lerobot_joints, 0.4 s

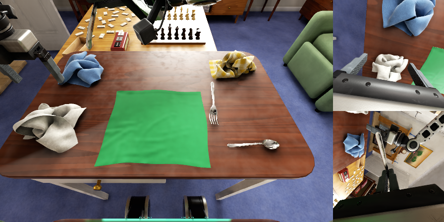R joints 110 25 -104 107 42 -9 -64, 458 135 1090, 34 91 -24, -54 39 74, 6. L joints -41 124 30 101 113 -70 27, 431 356 915, 0 0 -100, 0 -100 0, 110. Torso joints 339. Base. Head 0 54. Camera 113 0 1202, 58 0 -81, 0 -100 0
{"right_j1.pos": 110.3, "right_j2.pos": 24.7, "right_j3.pos": -104.0, "right_j4.pos": 106.8, "right_j5.pos": 42.3, "right_j6.pos": -9.3, "right_j7.pos": -64.1, "right_grip.pos": 6, "left_j1.pos": -41.1, "left_j2.pos": 124.0, "left_j3.pos": 29.7, "left_j4.pos": 100.7, "left_j5.pos": 112.8, "left_j6.pos": -70.4, "left_j7.pos": 27.0, "left_grip.pos": 100, "t1.pos": 339.0, "forward.pos": 0.0, "left.pos": 0.0, "turn_left.pos": 0.0, "pan.pos": 0.0, "tilt.pos": 54.4}

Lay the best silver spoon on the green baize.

{"right_j1.pos": 99.2, "right_j2.pos": 26.4, "right_j3.pos": -94.8, "right_j4.pos": 108.8, "right_j5.pos": 32.9, "right_j6.pos": -18.8, "right_j7.pos": -62.9, "right_grip.pos": 0, "left_j1.pos": -41.1, "left_j2.pos": 124.0, "left_j3.pos": 29.7, "left_j4.pos": 100.7, "left_j5.pos": 112.8, "left_j6.pos": -70.4, "left_j7.pos": 27.0, "left_grip.pos": 100, "t1.pos": 339.0, "forward.pos": -0.1, "left.pos": 0.0, "turn_left.pos": 0.0, "pan.pos": 0.1, "tilt.pos": 54.5}
